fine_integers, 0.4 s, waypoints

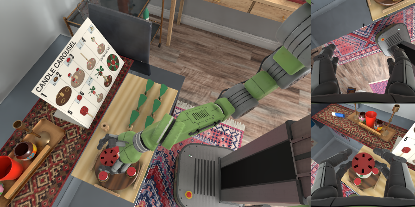R 560 83 242, 73 25 -64, 32 -95 0, 49, tips 18 -33 147, 18 32 147, -18 34 147, -18 -34 147. L 418 299 201, 3 -1 -100, -60 -80 -1, 126, tips 18 74 147, 18 -74 147, -18 -74 147, -18 74 147. Base. Camera 405 187 894, 3 -44 -90, -99 -13 4
56004,8269,24172,-26928,-4470,-12566,4925,1842,-3281,14684,1842,3244,14655,-1842,3413,14676,-1842,-3445,14675,41819,29881,20092,29798,-9928,422,12610,1842,7400,14657,1842,-7407,14654,-1842,-7407,14654,-1842,7408,14654,0,0,0

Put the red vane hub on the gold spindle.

56003,8264,24191,-26928,-4468,-12561,6704,1842,-4181,14684,1842,4144,14655,-1842,3281,14536,-1842,-3205,14539,41830,29884,20087,29800,-9929,417,12610,1842,7400,14657,1842,-7409,14653,-1842,-7408,14653,-1842,7408,14653,0,3,-1
